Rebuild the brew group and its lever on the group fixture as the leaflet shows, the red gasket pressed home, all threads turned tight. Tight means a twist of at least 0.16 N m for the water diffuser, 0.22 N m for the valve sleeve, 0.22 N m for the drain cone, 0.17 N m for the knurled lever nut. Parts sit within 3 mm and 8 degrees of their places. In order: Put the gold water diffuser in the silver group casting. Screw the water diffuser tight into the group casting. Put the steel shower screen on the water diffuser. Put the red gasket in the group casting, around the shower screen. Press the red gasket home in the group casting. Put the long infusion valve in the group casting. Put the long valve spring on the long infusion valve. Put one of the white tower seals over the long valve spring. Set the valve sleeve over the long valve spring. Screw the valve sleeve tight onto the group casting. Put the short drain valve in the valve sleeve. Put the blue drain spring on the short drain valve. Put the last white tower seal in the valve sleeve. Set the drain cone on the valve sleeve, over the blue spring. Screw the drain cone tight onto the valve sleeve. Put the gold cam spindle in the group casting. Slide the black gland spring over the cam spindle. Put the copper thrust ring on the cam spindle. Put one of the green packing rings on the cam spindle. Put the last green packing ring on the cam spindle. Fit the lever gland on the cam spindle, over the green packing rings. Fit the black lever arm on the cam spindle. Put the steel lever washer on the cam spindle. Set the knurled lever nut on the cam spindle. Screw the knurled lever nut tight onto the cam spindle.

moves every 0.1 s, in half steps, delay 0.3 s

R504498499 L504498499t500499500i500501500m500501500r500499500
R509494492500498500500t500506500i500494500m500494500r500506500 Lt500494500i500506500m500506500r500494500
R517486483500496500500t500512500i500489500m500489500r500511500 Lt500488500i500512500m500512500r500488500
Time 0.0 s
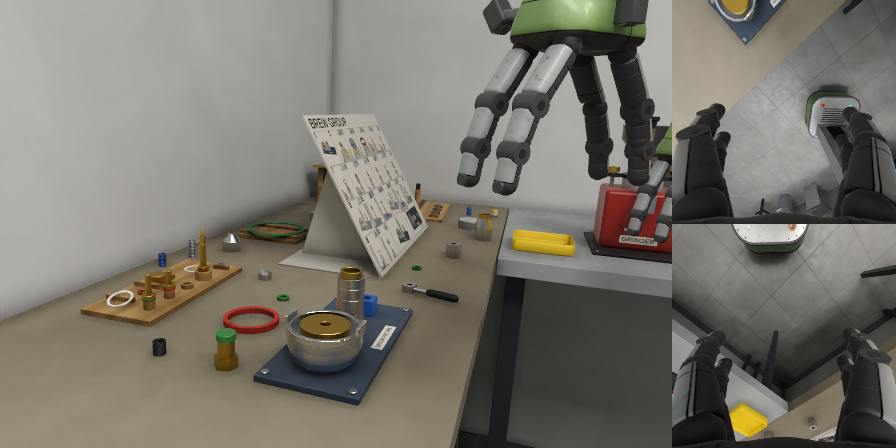C513 R622540433500600500412500453126t518426647i518574647m482574647r482426647e686497394 L545514358500600500588500547126t518574647i518426647m482426647r482574647e612479332

R535480467500490500500t500511500i500489500m500489500r500511500 Lt500489500i500511500m500511500r500489500
R554480449500484500500t500509499i500490499m500490499r500510499 Lt500491500i500511500m500511500r500489500
R568484435500478500500t500506500i500489500m500489500r500511500 Lt500494500i500511500m500511500r500489500
R576486429500472500500t500505500i500489500m500489500r500511500 Lt500495500i500511500m500511500r500489500
R583498431499468498500t500505500i500488500m500488500r500512500 Lt500495500i500511500m500511500r500489500
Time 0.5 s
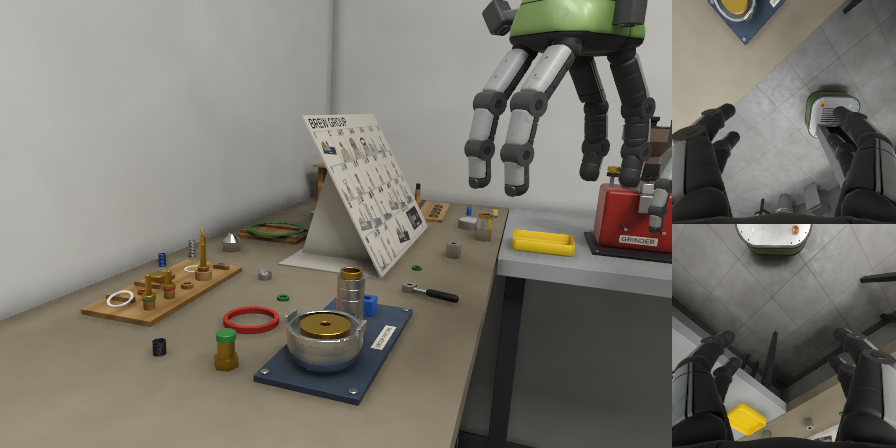C513 R626537429500600500414500448108t518438647i518562647m482562647r482438647e689498392 L545514358500600500588500547107t518562647i518438647m482438647r482562647e612479332

R585512437499464498500t500507500i500489500m500489500r500511500 Lt500493500i500511500m500511500r500489500
R589520442499464498500t500508500i500489500m500489500r500511500 Lt500492500i500511500m500511500r500489500
R589518442499464498500t500508500i500488500m500488500r500512500 Lt500492500i500512500m500512500r500489500
R589514439499464498500t500509500i500490500m500490500r500510500 Lt500491500i500512500m500512500r500488500
R588512437499466498500t500509500i500495500m500495500r500505500 Lt500491500i500512500m500512500r500488500
